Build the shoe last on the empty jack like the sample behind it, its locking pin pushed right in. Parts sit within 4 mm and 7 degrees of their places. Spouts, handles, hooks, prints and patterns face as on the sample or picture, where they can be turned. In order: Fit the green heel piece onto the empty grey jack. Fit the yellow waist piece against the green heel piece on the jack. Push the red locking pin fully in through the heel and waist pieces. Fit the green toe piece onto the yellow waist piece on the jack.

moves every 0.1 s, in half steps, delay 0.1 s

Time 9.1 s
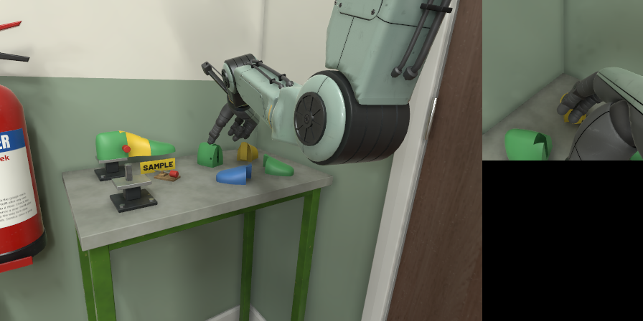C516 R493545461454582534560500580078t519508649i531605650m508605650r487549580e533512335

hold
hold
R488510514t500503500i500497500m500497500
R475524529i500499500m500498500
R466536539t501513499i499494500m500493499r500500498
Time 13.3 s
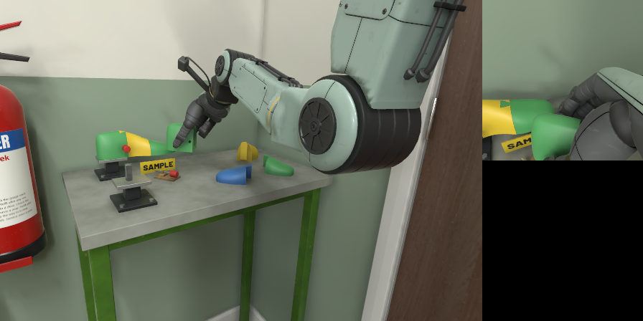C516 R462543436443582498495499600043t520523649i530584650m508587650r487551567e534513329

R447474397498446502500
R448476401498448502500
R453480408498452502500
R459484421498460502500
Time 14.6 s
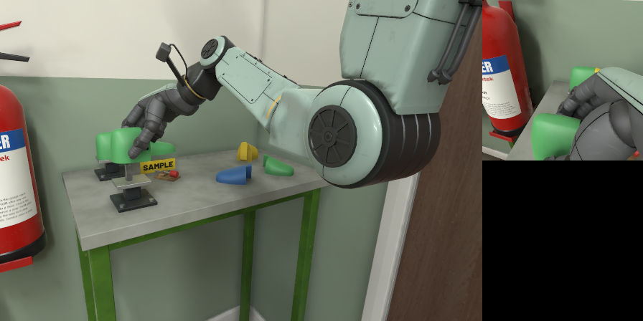C516 R446540402453582467443500582043t520523649i530584650m508587650r487551567e534514325

R500506498503498496500
R503510496
R502510498502500498500
R500508500
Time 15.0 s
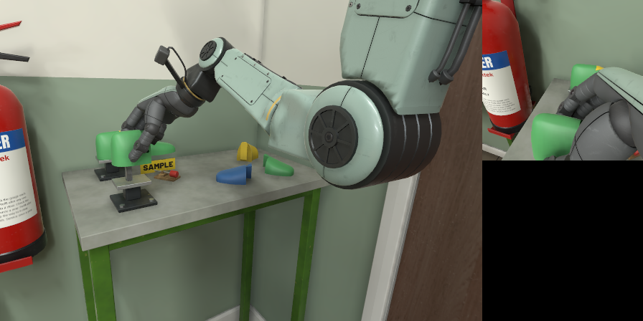C516 R447542402455583468442500582043t520523649i530584650m508587650r487551567e535514324

R500508500
R500512500t501535490i499485496r500501500
R500516498
R500520498
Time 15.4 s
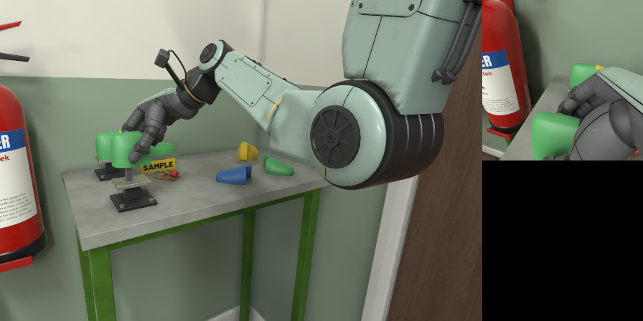C516 R447543402454583469442499582043t521523649i531585650m509587650r487552567e535514325

R498500502500500500500
R498500500t501534491i497483496
hold
hold
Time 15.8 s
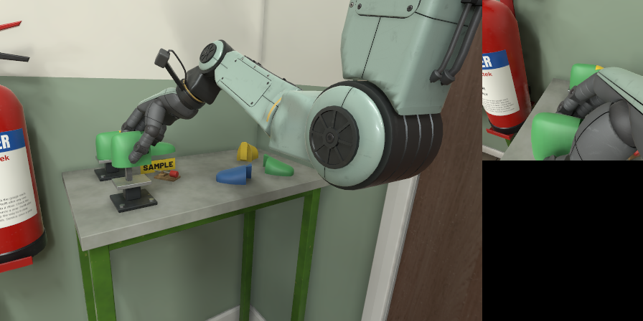C516 R446543403454583468442499582043t520523649i531585650m509587650r487552567e535514325

hold
hold
R500496498
R500490498
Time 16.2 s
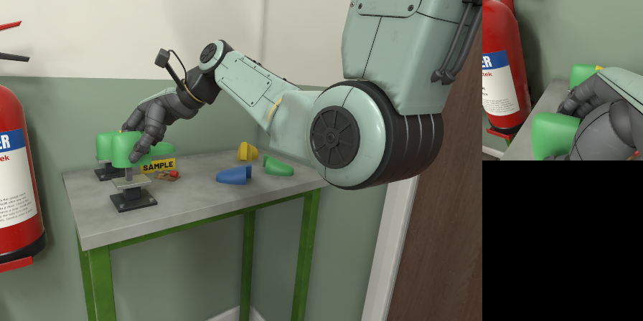C516 R446542402454583468442499582043t520523649i530585650m508587650r487552567e535514324

R500490498
hold
hold
hold
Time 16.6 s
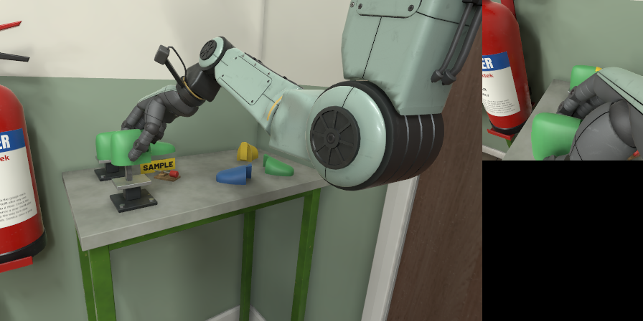C516 R446541402454583469442499582043t520523649i530585650m508587650r487552567e535514324

hold
R500500502500498498500
R500502500502498498500t504534491
R500504500502498498500
R502508500
R502510500
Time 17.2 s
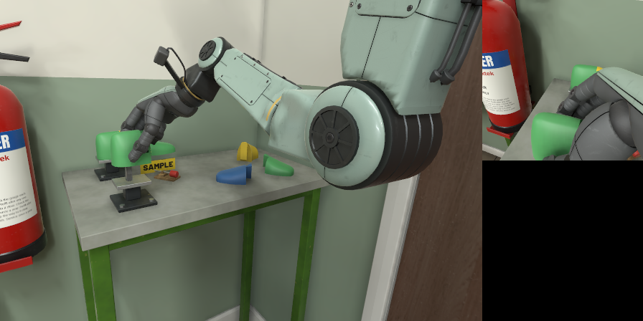C516 R447543402456584469441499581043t521523649i530585650m508587650r487552567e535514325

R500510500
R500514500
R500518498
R500520498t499534491
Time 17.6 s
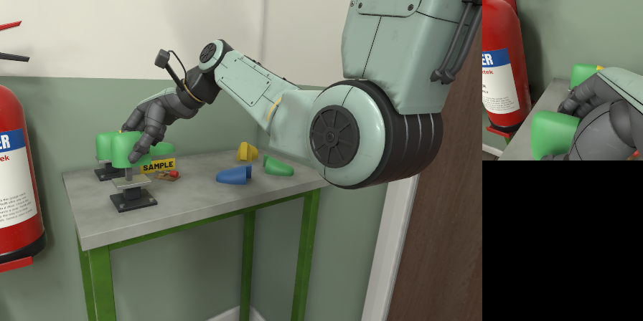C516 R447543402455584469441498581043t524523649i531585650m508586650r487552567e535514325

R498500500
hold
hold
hold
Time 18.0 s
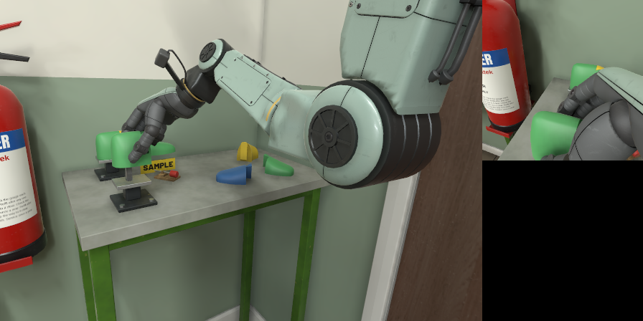C516 R446543403456584469441499581043t523523649i530585650m508586650r487552567e534514325

hold
Rt499534491i499483496
R500500498
R501492496
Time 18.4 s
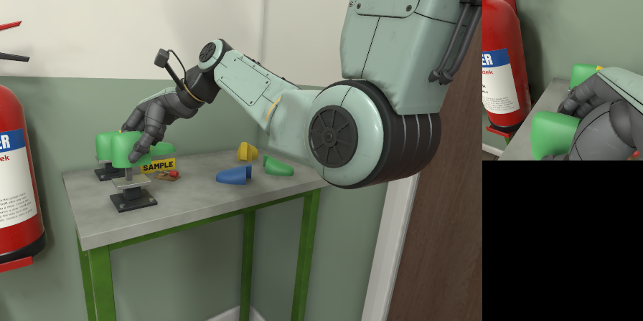C516 R446543402456584469441499581043t522523649i531585650m508586650r487552567e534514325

R500488498
hold
hold
hold
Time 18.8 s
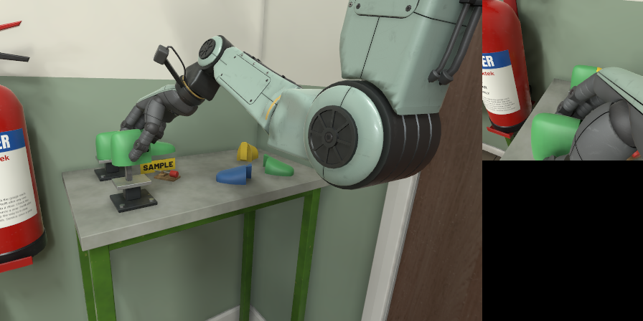C516 R447541402456584469441499581043t520523649i531584650m509586650r487552567e534514325

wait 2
R500500502
R500502502500502502500
R500504502
R500508500
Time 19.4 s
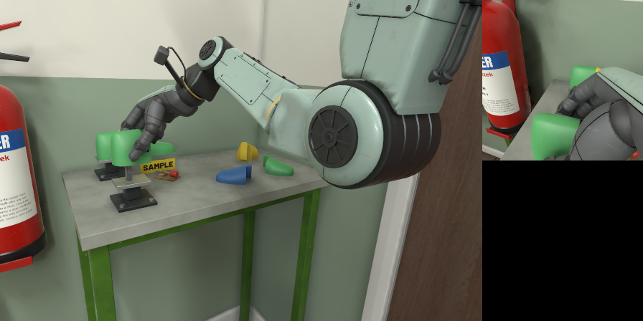C516 R446542403455584469442499581043t520523649i531584650m509586650r487552567e535514325

R500508500
R500510500t503535490
R500514500
R500516498
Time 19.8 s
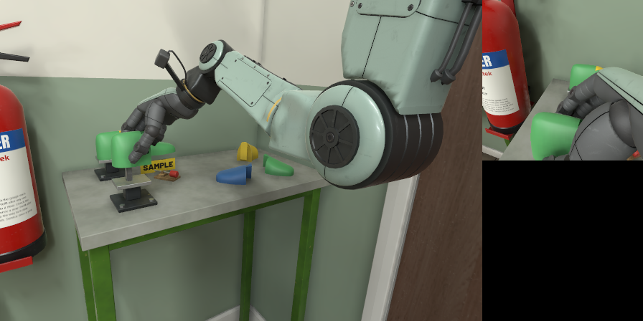C516 R446543403454583469442498581043t522523649i532584650m509586650r487552567e535514325

R498520498
R498500502500500500500
R498500500
hold
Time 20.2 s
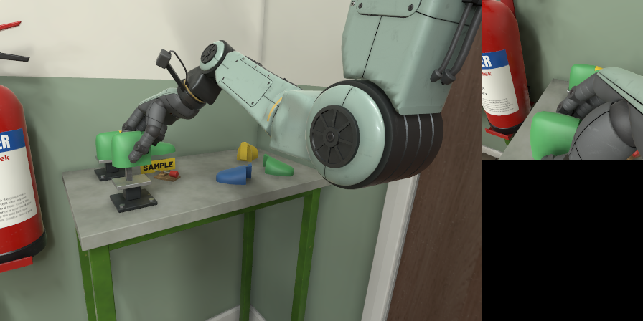C516 R446543403454583469442498581043t522523649i532584650m509586650r487552567e535514325

hold
R500502498
hold
R500502498
